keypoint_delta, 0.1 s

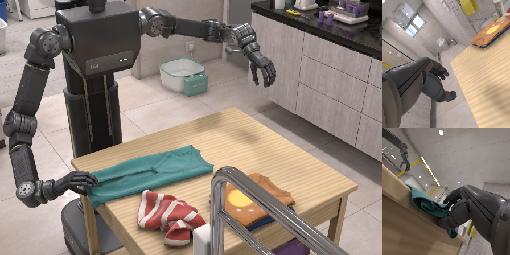R -322 942 1253, 93 38 -1, 38 -93 -1, 39, tips 13 13 105, 18 65 105, 3 66 105, -10 65 103, -23 68 92. L 253 754 1623, 14 97 -22, -53 26 81, 40, tips 12 -13 104, 18 -66 105, 3 -66 105, -10 -66 102, -23 -68 92. Base. Camera 1776, 0 50 87, 100 1 0

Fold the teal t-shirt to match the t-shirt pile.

R498499500503493500498505500t500507499i500496500m500498500r500495500l500494500 L500500500497501504502498496t500500500i500500500r500500500l500500500 B500500500
